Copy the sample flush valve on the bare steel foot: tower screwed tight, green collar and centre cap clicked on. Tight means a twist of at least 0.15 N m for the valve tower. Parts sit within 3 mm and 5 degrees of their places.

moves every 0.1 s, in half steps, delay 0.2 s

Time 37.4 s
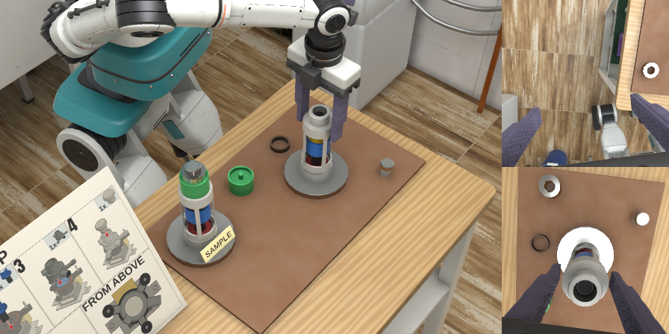C549 R525763504500600500573500432070e456675483 L551741585500600500454500411128e537693657

R500500500500394500500
R500500500500390500500
R500498500502390499500
R500498500502390499500
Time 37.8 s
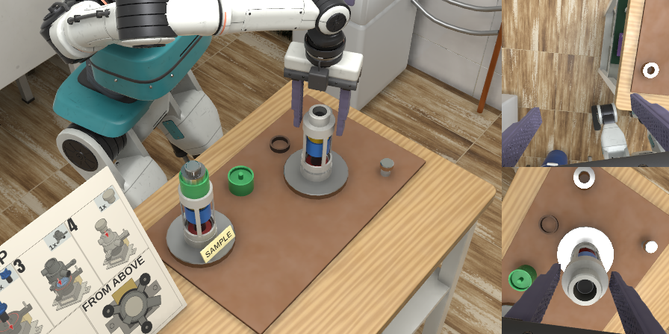C549 R525763504500600500598500480070e456679480 L551741585500600500454500411128e537693657

R499500498500390500500
R500500500499390498500e502518489
R500500500499390498500
R498500501500390500500
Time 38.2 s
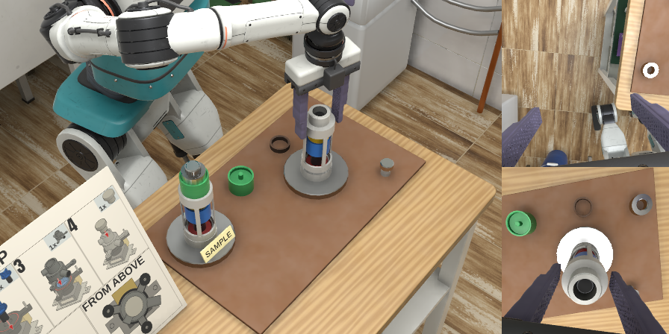C549 R525763504500600500581500559070e456685475 L551741585500600500454500411128e537693657

R500500500500390500500
R502500499500390500500e503518491
R500500500500390500500
R500500500500390500500
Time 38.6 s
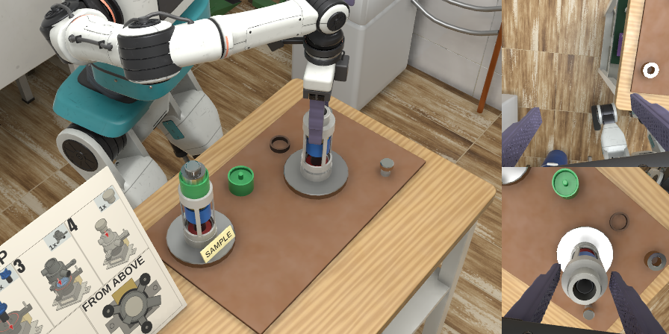C549 R525763504500600500510500599070e457689472 L551741585500600500454500411128e537693657

R500502500500390500500
R502500499500390500500e501514494
R500500500500390500500
R500500500500398500500
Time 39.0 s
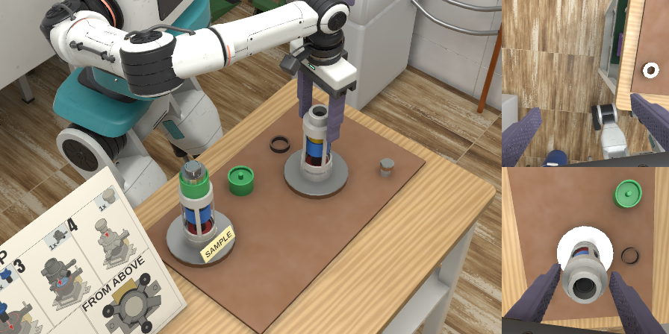C549 R525763504500600500433500574070e457693470 L551741585500600500454500411128e537693657

R500502500500436500500
hold
hold
R500500500
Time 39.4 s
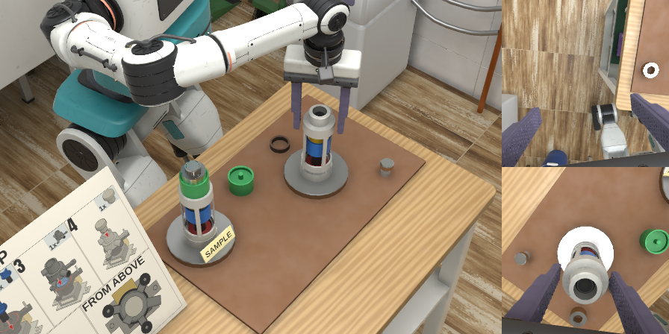C549 R525763504500600500401500515070e458696469 L551741585500600500454500411128e537693657

R500500500500500500460
R500500500500500500460
R500500500500500500460
R500500500500500500460
R500500500500500500490
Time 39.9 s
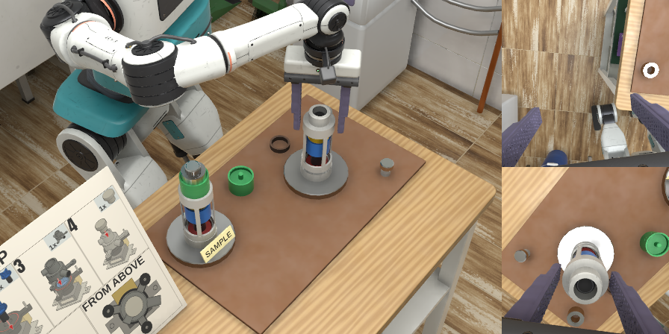C549 R525763504500600500401500514065e458696469 L551741585500600500454500411128e537693657

R500500500500500500490
R500500500500508500490
R500500500500546500500
R500500500500588500500e497482507
R500502500500606500500
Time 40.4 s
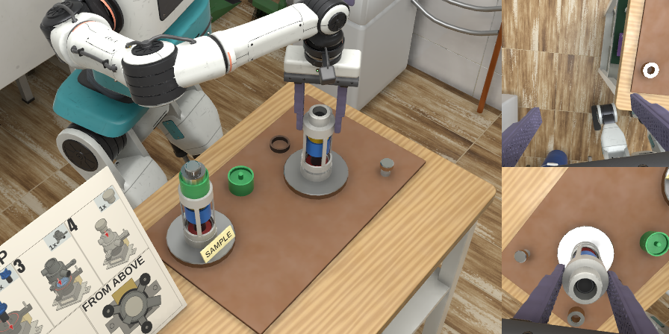C549 R525763504500600500401500516059e458696469 L551741585500600500454500411128e537693657

R500502500501610502500
R500502500501610502500
R498502501501610502500e498480508
R498502501501610502500
